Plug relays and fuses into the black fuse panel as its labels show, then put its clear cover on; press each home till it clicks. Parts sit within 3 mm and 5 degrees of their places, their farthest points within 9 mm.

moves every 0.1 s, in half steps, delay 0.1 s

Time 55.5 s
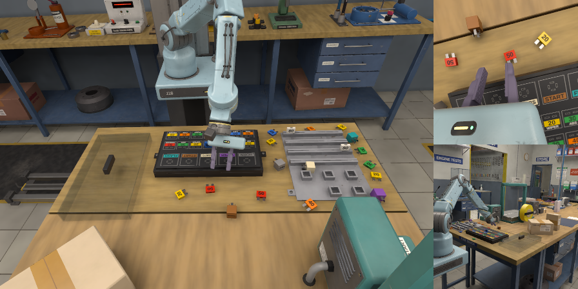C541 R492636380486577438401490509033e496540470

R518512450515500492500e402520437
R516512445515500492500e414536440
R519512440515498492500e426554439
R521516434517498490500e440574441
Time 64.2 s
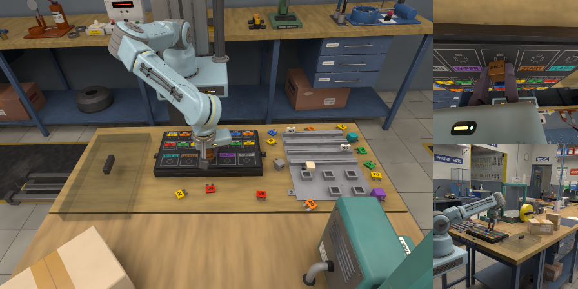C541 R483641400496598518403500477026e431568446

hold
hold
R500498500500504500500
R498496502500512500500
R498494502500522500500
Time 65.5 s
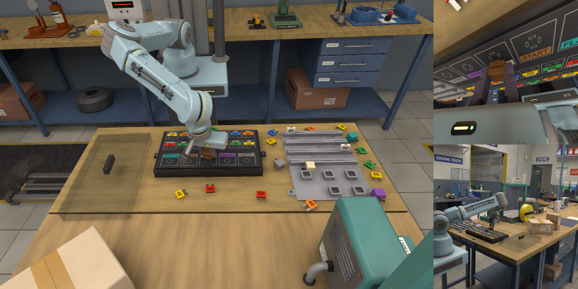C541 R482640402506598518405500530025e423568448

R500504504500528500500
R500506504500518500500
R500504502500510500500
hold
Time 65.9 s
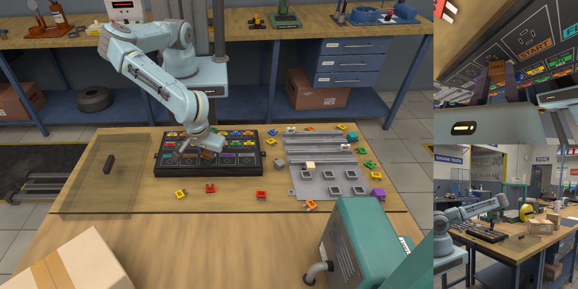C541 R482641403509598516411500546025e421569449

hold
hold
R500500500500500500510
R500500500500500500505
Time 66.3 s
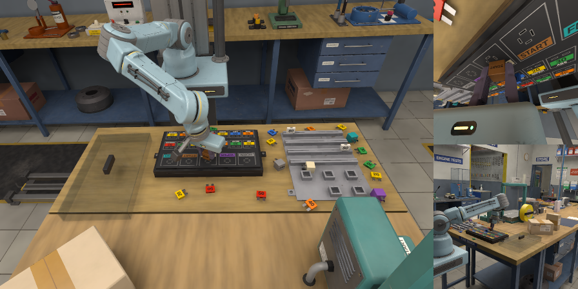C541 R482641403509598516412500547026e421569448

hold
hold
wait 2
R500500502513500493500
R498498504528500485500
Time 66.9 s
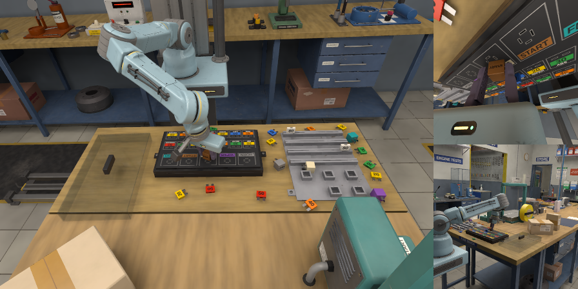C541 R482641403510598517412500547031e421570448

R498500502532500481500
R500502502532500483500
R502504502534498484500
R502506502532498483500
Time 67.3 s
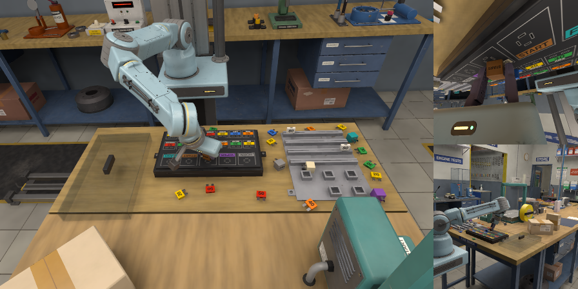C541 R482641403522589540412500547031e424578446

R500504500519500490500
hold
hold
R500500500500500500485
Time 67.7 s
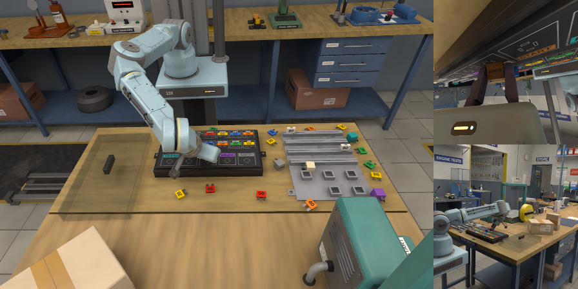C541 R482641403527582550412500547031e426581445

hold
hold
hold
hold
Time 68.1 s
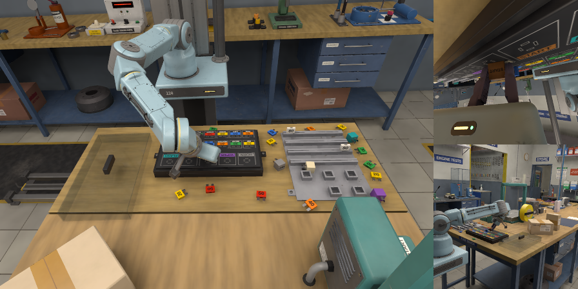C541 R482641403527582550412500547026e426581445

hold
R500490500
R500478502
R500468502e496488502
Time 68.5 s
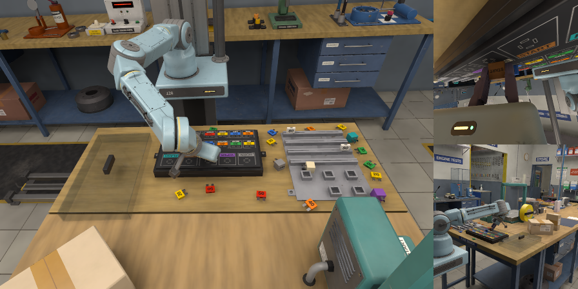C541 R482639403527582550412500547025e426579445

R500466500502506504500e500480504
R498478498512534521500e508476503
R500492500522564541500
R500500500525578549500
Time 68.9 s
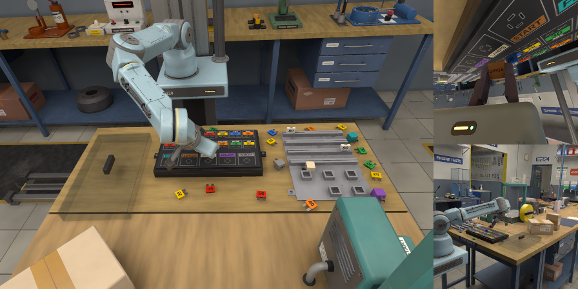C541 R482634403527582550422488561025e426576445

R500500500525580549500
R500498500525580549500
R500500500527582551500e508490501
R500500500526582553500
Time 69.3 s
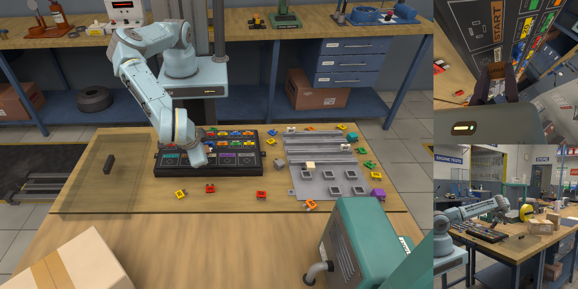C541 R482634403527582550491450586025e429572446

R500500500526582553500
R500500500527584551500
R500500500527584551500e508488501
R500500500526584553500
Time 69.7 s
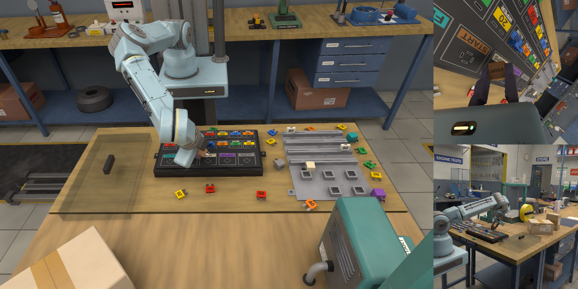C541 R482635403527582550553444563025e431569446

R500500500527582551500
R500500500527582551500
R498500500528584553500
R500500500528586553500e518486504
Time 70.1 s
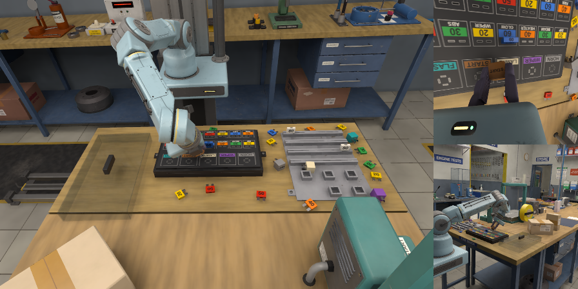C541 R482634403526582551596472495025e435565446

R500500500526586553500
R500498500526586553500
R500498500528588555500e520486502
R500502500528588555500
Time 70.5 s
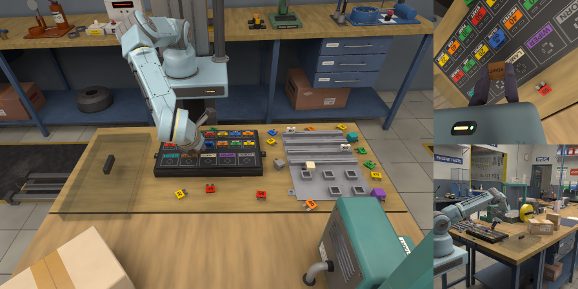C541 R482634403526582550574516435025e440561447

R500500500528588555500
R500500500528590555500
R498500500528590553500
R498500500528590553500
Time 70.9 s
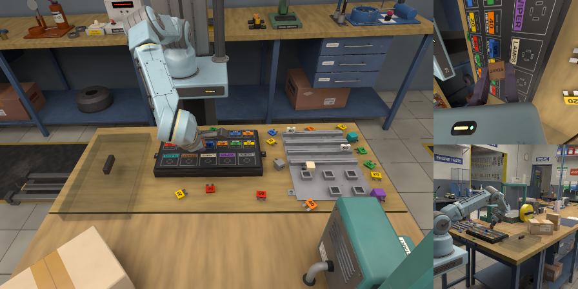C541 R482634403527582550505551414025e446558448

R500500500528588555500e526490503
R500498500523580549500
R498494500504556523500
R496490500484532500500
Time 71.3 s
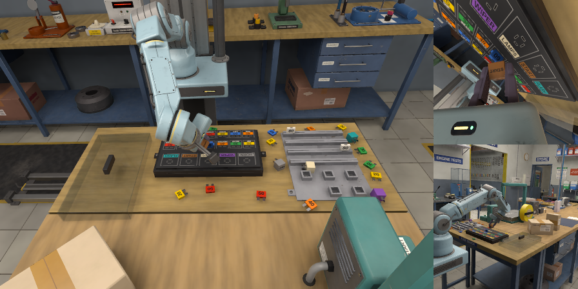C541 R482634403528583548447555436025e450556448

R492490497473522489500
R491494495471520487500
R489496495471520487500
R489496495471520487500
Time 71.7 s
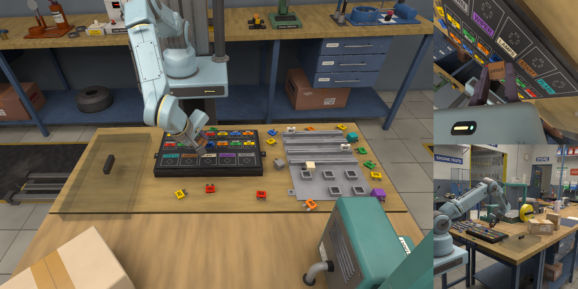C541 R480633403541588526439547436025e443545454

R489496495472520485500
R487498494472522485500
R487498494472522485500
R489498495473522485500
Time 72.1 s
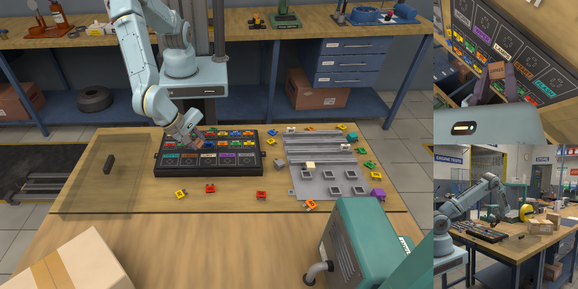C541 R478632401553584496433540438025e431536462

R489498495473522485500e429502522
R489502495473522485500e417514519
R489502495473524485500e413524519
R489500495475526487500e407538518
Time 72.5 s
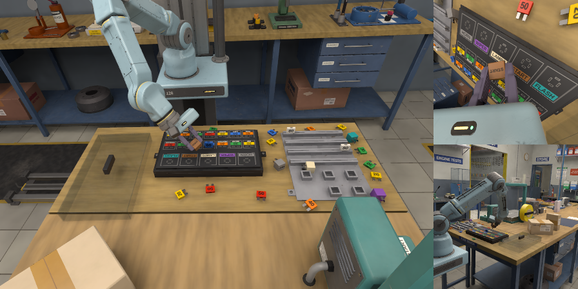C541 R475632400559575470426536443025e414538466

R489502495477526491500
R489502495477528493500
R489502495478530498500
R487500494480532502500e447558504
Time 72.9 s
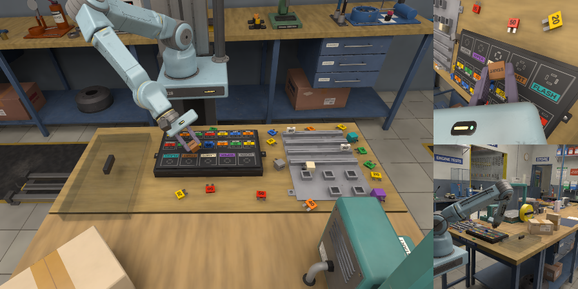C541 R472633399554565446417531454025e395551469

R489502495481532508500
R491504495485532512500
R489504493488532515500
R489504493490532517500
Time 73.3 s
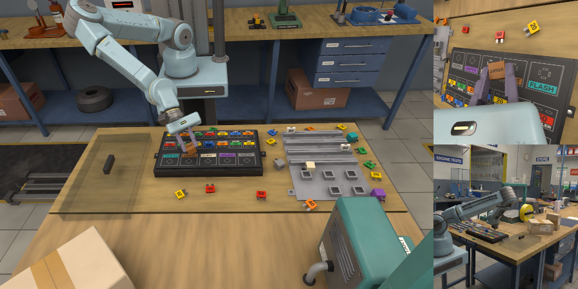C541 R470633398533561428406520473025e394557467

R489506495490532519500
R489506495490532521500e545498471
R492510497492528521500e548506469
R496512498492524517500
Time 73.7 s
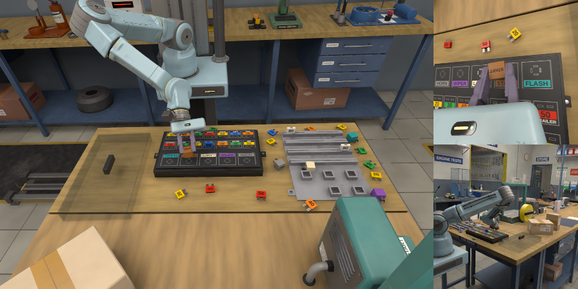C541 R467635397507559419400505495025e403557461

R498510498495514509500
R498506500498506504500
hold
hold
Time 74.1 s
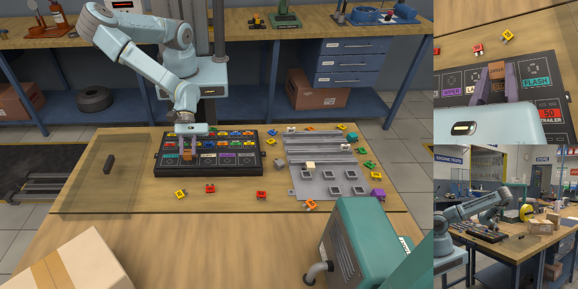C541 R467636397499557418400500502025e407558459

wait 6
R500502498
R498504496
R498508498
R500508500
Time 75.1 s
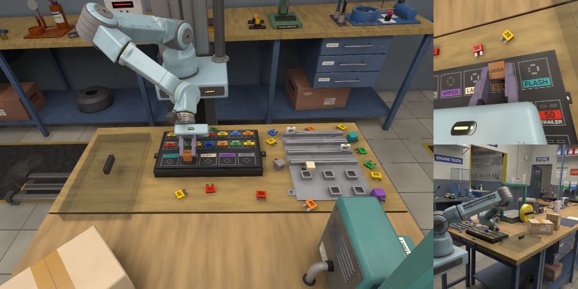C541 R467637396499557418400500502025e406558458

R502508500
R500510500
R500512500
R500514500502500500500
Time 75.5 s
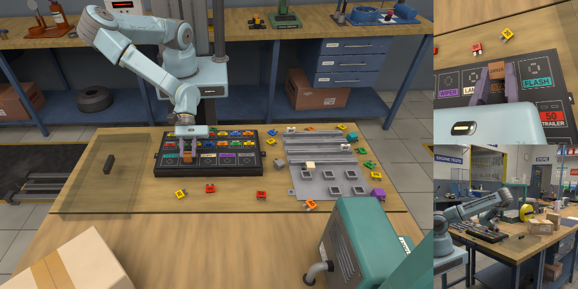C541 R467638397499556417400501502025e406559458

R500516500
R500518498
R500522498
R500524498
